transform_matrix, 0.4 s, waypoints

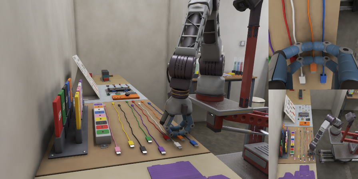R 707 378 2, 0 -11 -99, -100 1 0, 0, tips 18 -6 130, 18 4 130, -18 7 131, -18 -8 131. Base. Camera 1008 977 310, -23 -95 -21, -97 23 0
matrix: -0.013 -1.000 -0.004 0.707 -0.994 0.013 -0.112 0.378 0.112 0.003 -0.994 0.002; gripper: 0.000; thumb: 0.018 -0.006 0.130; index: 0.018 0.004 0.130; middle: -0.018 0.007 0.131; ring: -0.018 -0.008 0.131
base: 0.000 0.000 0.000

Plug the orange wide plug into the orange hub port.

matrix: -0.291 -0.952 0.097 0.716 -0.956 0.294 0.017 0.353 -0.044 -0.087 -0.995 0.057; thumb: 0.018 0.002 0.125; index: 0.018 -0.009 0.121; middle: -0.018 -0.008 0.121; ring: -0.018 0.008 0.121
